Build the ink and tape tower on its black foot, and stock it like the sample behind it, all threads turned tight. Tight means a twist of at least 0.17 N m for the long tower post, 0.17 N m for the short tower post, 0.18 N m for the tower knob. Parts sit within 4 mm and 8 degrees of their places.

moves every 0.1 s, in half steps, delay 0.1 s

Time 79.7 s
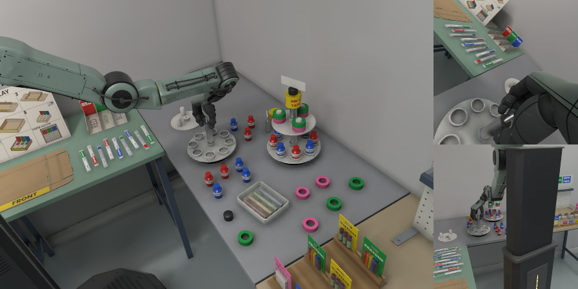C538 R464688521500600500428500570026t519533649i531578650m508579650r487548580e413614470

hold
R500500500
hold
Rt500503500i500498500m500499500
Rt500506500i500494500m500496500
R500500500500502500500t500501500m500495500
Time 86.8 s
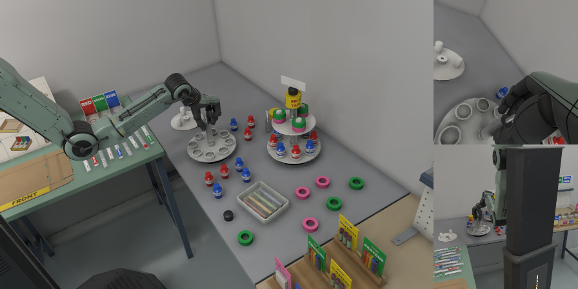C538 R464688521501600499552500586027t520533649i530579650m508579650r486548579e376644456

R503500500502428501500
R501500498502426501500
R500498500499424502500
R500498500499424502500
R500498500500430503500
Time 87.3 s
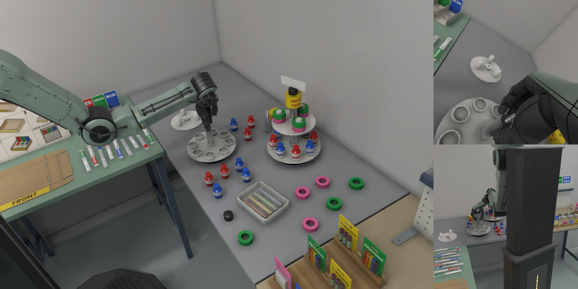C538 R464688521501600500485500599027t520533649i530579650m508579650r486548579e394634460

R500500500499438502500
R500500500499442502500
R500498500499450502500
R500496500500462500500
R498498499500478500500
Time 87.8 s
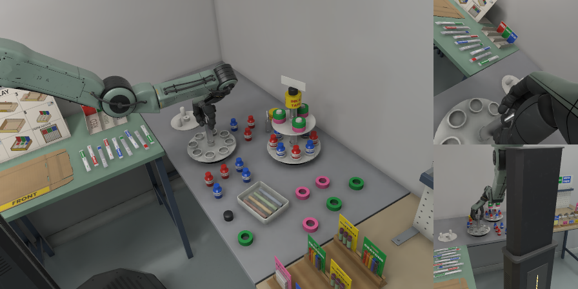C538 R464688521500600500433500574027t520533649i530579650m508579650r486548579e411616468

hold
hold
hold
Rt500504500i500496500m500497500
R499500502500502500500t500505500i500494500m500496500
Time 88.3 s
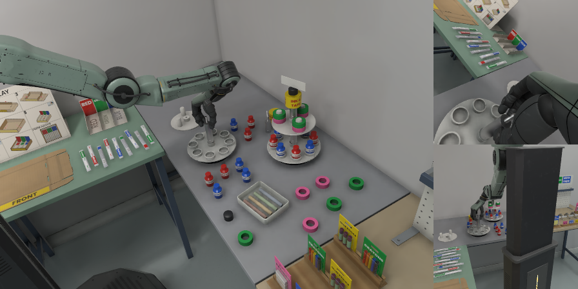C538 R464688521500600500426500568026t520533649i530578650m508579650r486548579e414612470

Rt500501500i500494500m500495500
R500500500500502500500i500494499m500495500
Ri500494499m500495500
R500500500500506500500i500499499m500495500
R500500500498524499500t500505499i500498500m500500499
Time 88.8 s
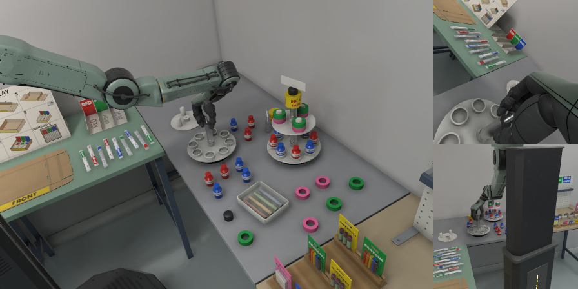C538 R464688521500600500428500569019t520534649i531571650m508572650r486548579e413613470

R501500498500542500500t501511498i499497499m500499499r500501498
R500502497500554500500t501515496i499494498m500497498r501500496
R500500500500562500500i498493498m500495498
R499500502500566500500t503512497r500500497
R499500502500570500500r500500497
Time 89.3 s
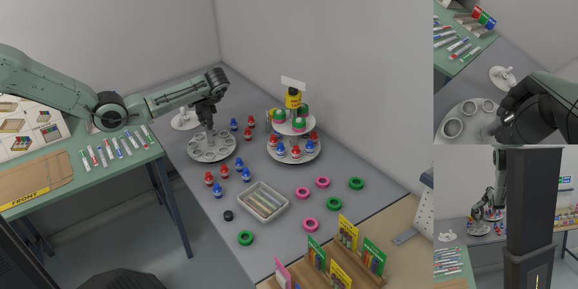C538 R464688521500600499466500594017t518537649i531572650m508572650r487548575e402627463

R499502502501576498500r500500497
R499502502501576498500r500501497
R497502500500574500500r500501497
R499502502498572499500
R499502502498568499500r500501497
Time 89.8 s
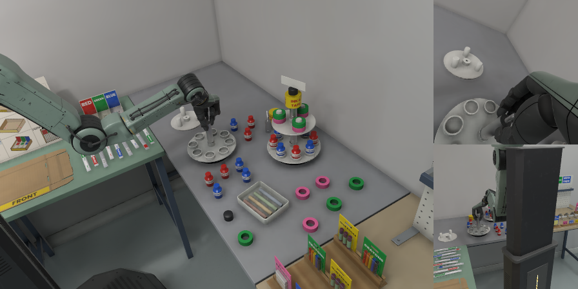C538 R464688521499600500535500594017t518536649i530572650m508572649r487549571e383641456

R499502502498564499500
R499502502498562499500
R499502502498562499500t504513497r499502499
R499502502498562499500
R498502503498560499500
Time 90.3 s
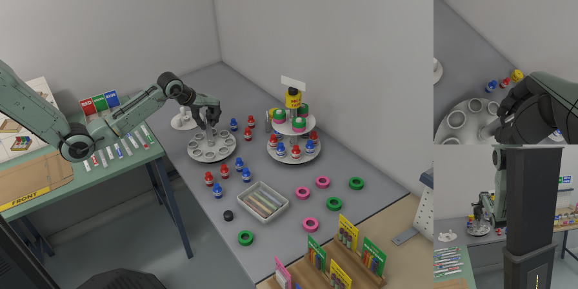C538 R464688521499600500582500557016t518536649i530572650m508572649r486551568e371646456

R498502503498560499500
R498502503497562500500
R498502503497564500500
R498502503497566500500
R498502503497568500500
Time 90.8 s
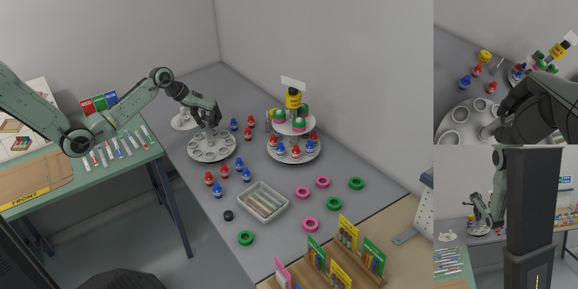C538 R464688521500600501600500500016t519537649i530572650m508572650r486552567e369645461

R500502503497572500500
R500502503497576500500t504512497i499492497
R499502504497578500500
R499502504499580502500
R500502503498580503500
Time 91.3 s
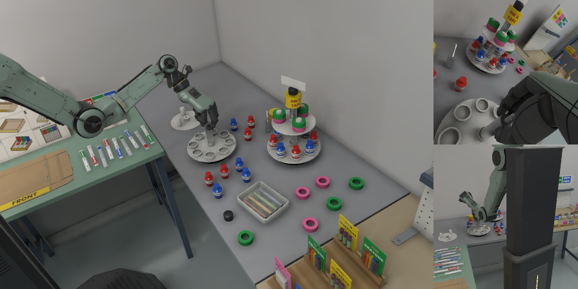C538 R464688521501600501576500435016t519537649i531572650m508572650r486552567e376638474

R500502503498572503500
R499502504498566503500
R500500503499562502500
R500500503499552502500
R500500503499540502500t505512497m499494498
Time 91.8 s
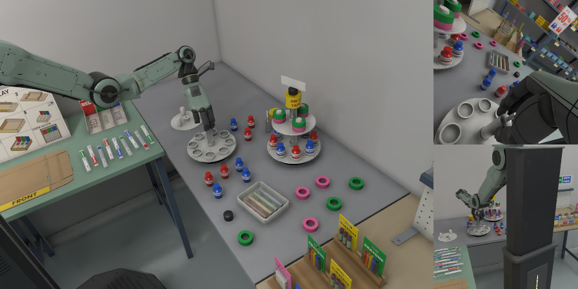C538 R464688521501600501522500402016t519537649i531572650m508572649r486552567e391622489

R499500502499524502500
R499500502500510503500
hold
hold
R500500503499498502500t502507498i499495498m500497498
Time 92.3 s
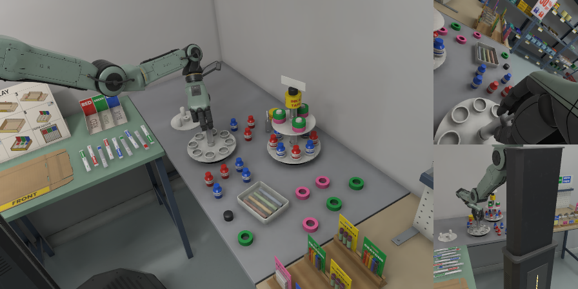C538 R464688521501600500506500400016t520537649i531572650m507571649r486552567e397614493

R500500503499496502500t500501500i500499500m500499500
Rt500499500i500501500m500501500
R500500503500492500500
R502502501500474500500t500499500m500501500
R500502500500456500500t500499500i500500499m500501500
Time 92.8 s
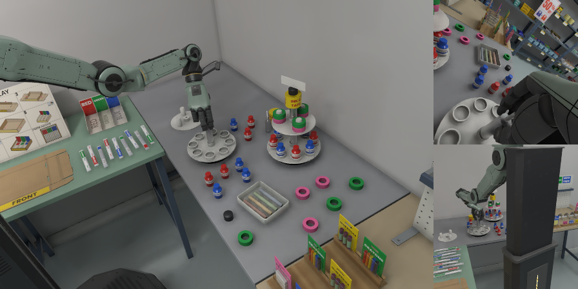C538 R464688521500600500516500401020t520535649i531574650m507574650r486552567e394617492

R499500502500444500500t500496500i500503500m500504500
R500500500500436500500i500504500
R500502500500430500500t500498500m500503499
R498502499501426498500t500501500r500499502
R498500499501420498500m500501500r500498506
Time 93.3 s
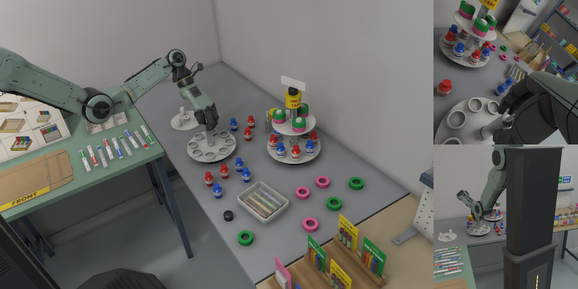C538 R464688522499600500565500424027t520532649i531578650m507578649r486552568e383631482

R500500497501420498500r500499506
R500502497501422498500i499500500m501500501r501499507
R500502500501426498500r501499506
R500502500500430500500r500498505
R500502500502434501500r500499503
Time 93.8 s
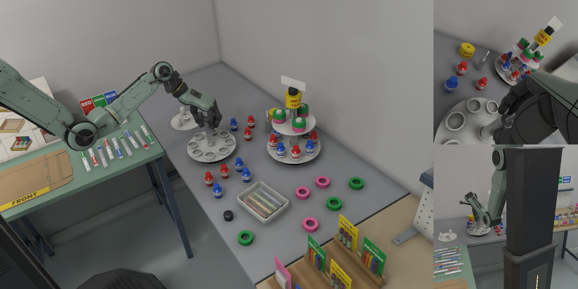C538 R464688521500600499600500494026t520533649i530578650m508578650r487549578e370644464

R501502498502436501500
R501500498503438500500
R500502500503440500500
R500502500502440501500
R500502500502440501500
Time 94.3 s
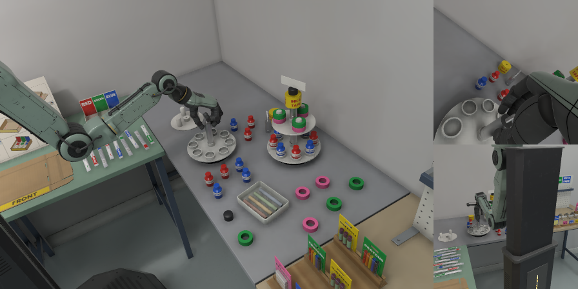C538 R464688521501600499589500546026t520533649i530578650m508578650r487548580e368646457

R502500501502440501500
R500500500502438501500
R501500498502436501500
R501500498500434503500
R502500501500432503500
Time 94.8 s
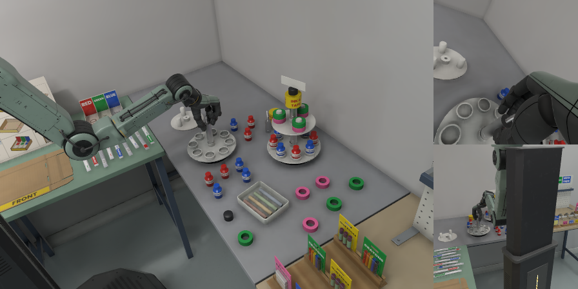C538 R464688521501600500548500588026t520533649i530578650m508578650r487548580e376644455

R500500500500430503500
R500500500500428500500
R501498498500424500500
R500498500500422503500
R500498500500428503500
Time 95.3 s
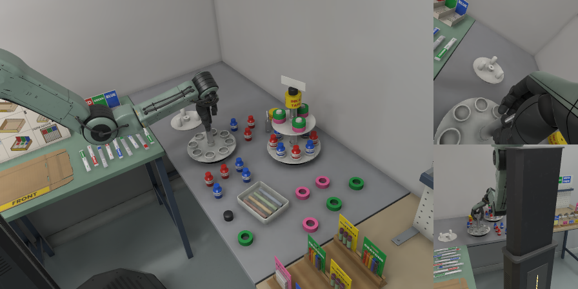C538 R464688521501600500481500598026t520533649i530578650m508578650r487548580e393634459

R500500500499436502500
R500500500499442502500
R500498500499450502500
R500498500500460500500
R500498500500476500500
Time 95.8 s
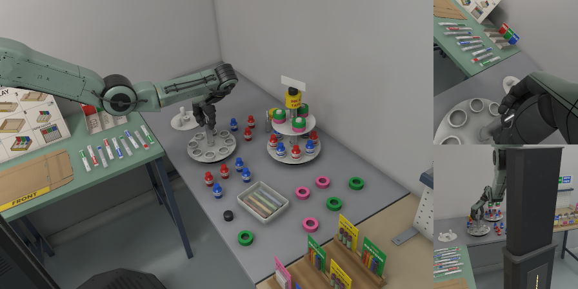C538 R464688521500600500429500571026t520533649i530578650m508578650r487548580e413614469

hold
R498498499498498499500
R498500499
hold
Rt500502500i500498500m500498500
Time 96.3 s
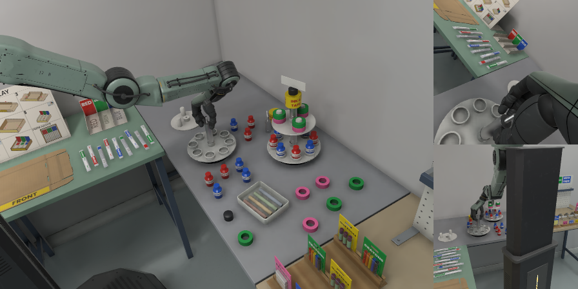C538 R464688521500600500426500567026t520533649i530578650m508578650r487548580e413613470

Rt500505500i500495500m500495500
R500500500500502500500t500506500i500494500m500494500
Rt499500500i500494500m500494500
R499500502500502500500t500502499i500499499m500499499
Rt500507498i500498499m500498498r500500499
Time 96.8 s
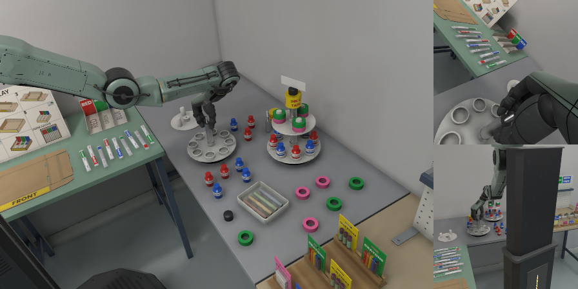C538 R464688521500600500427500568019t520535649i531573651m508573651r487548580e413613470

R500500500500504500500t501513497i499496499m499496498r500500496
R500500500500520500500t501516496i499494498m499495498
R500500500502538501500r500500496
R497500500502552501500m500495498r500500497
R499500502500560500500i499494498r500500497
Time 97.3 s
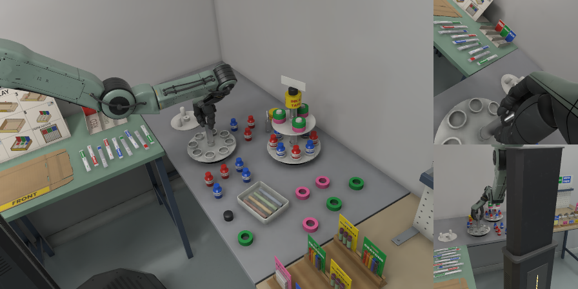C538 R464688521500600500442500582016t519537649i531573650m508572649r487549575e409619467

R499500502500566500500t503514496r500501497
R499500502500570500500r500501497
R499500502498574499500
R499500502500578497500r500501497
R499500502501576498500
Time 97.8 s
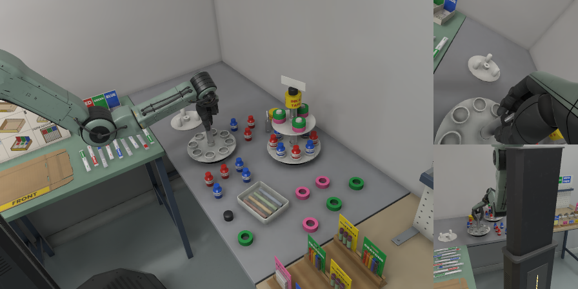C538 R464688521499600499505501600016t519537649i531572650m508572649r487550571e391635459

R498500503501572498500
R498500503500568500500r500502498
R499500502498566499500
R499500502498564499500
R498500503498562499500
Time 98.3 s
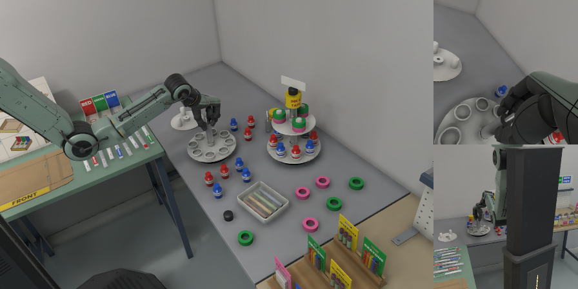C538 R464688521499600500565500576016t519537649i531572650m508572649r487552567e375644455

R499500504498562499500
R500500503498560499500
R500500503498560499500
R500502503498562499500t504514496
R500500503498564499500
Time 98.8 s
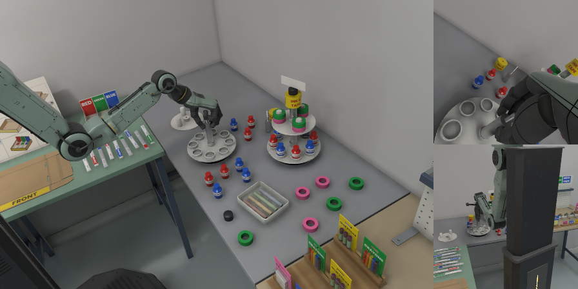C538 R464688521500600500598500522016t519537648i531572650m508572649r487552567e368646459

R500500503498566499500
R500502503497568500500
R500500503497572500500
R500500503497576500500
R500500503497578500500
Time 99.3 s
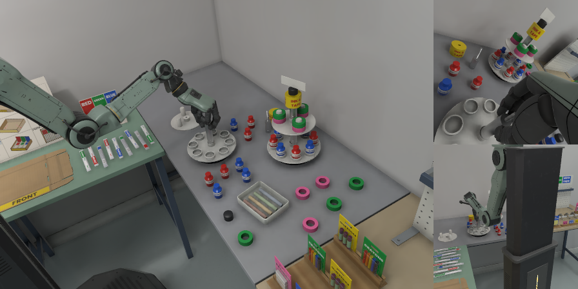C538 R464688521500600501593500464016t519538648i531573650m508572649r487552567e372642467

R500500503499580502500
R500500503499580502500
R502500501497574500500
R502500501497568500500t504513497i498492498
R502500501499564502500
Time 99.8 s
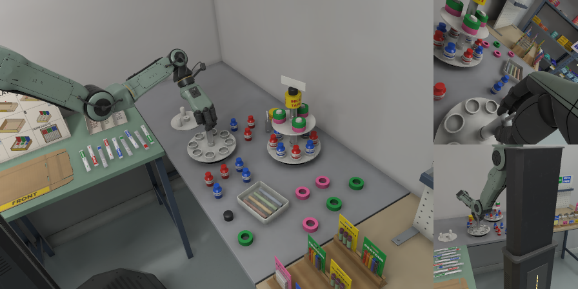C538 R464688521501600500546500411016t519538648i531573650m508573649r487552567e384630484

R500500500499556502500
R500500500499544502500
R500500500499528502500
R500500500500512503500
hold
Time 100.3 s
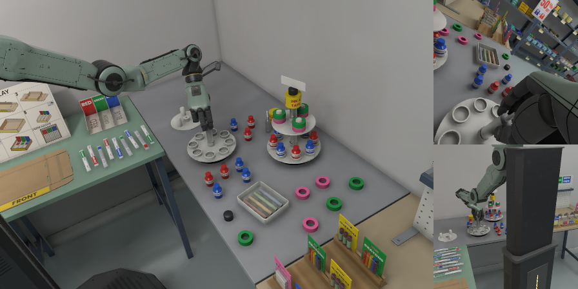C538 R464688521501600500507500400016t520538649i530573650m508572649r487552567e396614493

hold
R500500500500498500500t502510498i499495498m500497499
Rt501503500i500498500m500499500
R500500500500496500500t500499500i500501500m500501500
R500500500500492500500
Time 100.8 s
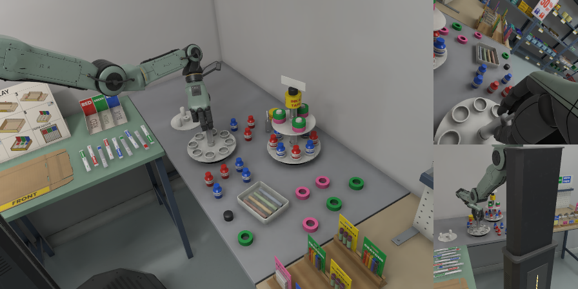C538 R464688521500600500508500400018t520537649i531574650m508573650r487552567e397614493

R500502500500476500500i500501500m500501500
R500502500500456500500t500499500i500501500m500501500
R499500502500444500500t500497500i500503500m500504500
R500500500500436500500t500496500i500503500
R500500500500430500500t500498500
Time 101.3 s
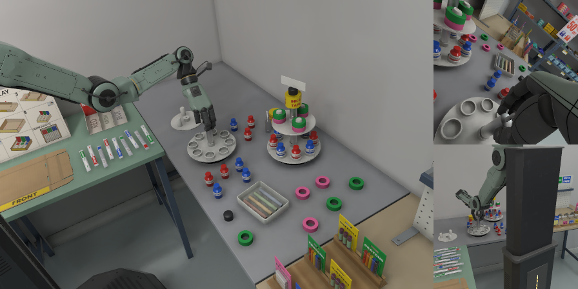C538 R464688521499600500542500409024t520534649i531577650m508576650r487552567e389624487

R500502500501424498500r500499502
R500502500501420498500t500501500r500498506
R500500497501420498500m500501500
R500500497501422498500r500499506
R500502500501426498500r500499506
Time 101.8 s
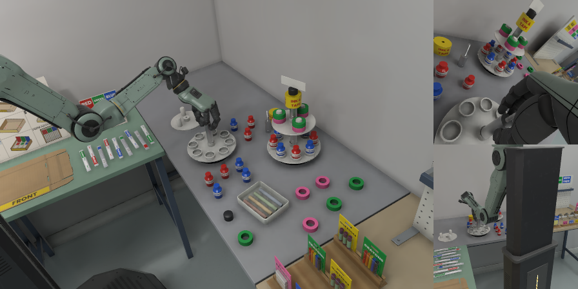C538 R464688521499600499592500461026t520533649i531578650m508578650r487550573e374640472

R500502500501430498500r500499506
R502500501503434500500r500499504
R500500500502436501500
R500500500502438501500
R501502498503440500500
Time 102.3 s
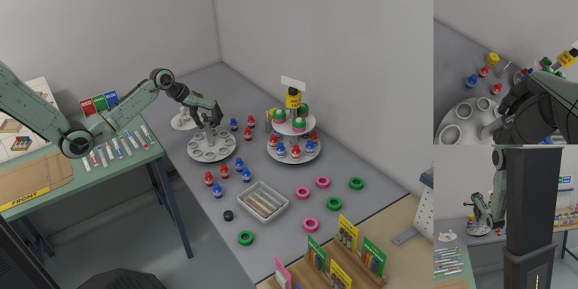C538 R464688521500600499597500525026t520533649i531578650m508579650r487549579e368645460

R503500500503440500500
R500500500502440501500
R500500500502440501500
R500502500502438501500
R502500501502436501500
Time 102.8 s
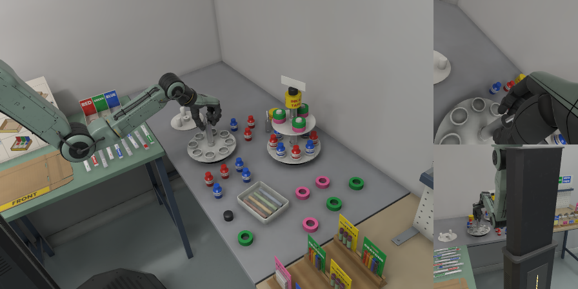C538 R464688521501600500568500573026t520533649i531578650m508579650r487549580e372645456

R500500500500436503500
R501500498500434503500
R501500498500430500500
R502498501500426500500
R500498500500424503500
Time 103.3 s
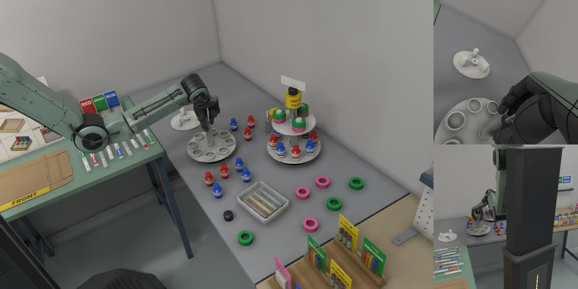C538 R464688521501600500510500599026t520533649i531578650m508579650r487549580e385640457

R500498500500422503500
R501500498499428502500
R500500500499436502500
R500498500499442502500
R500498500500450500500
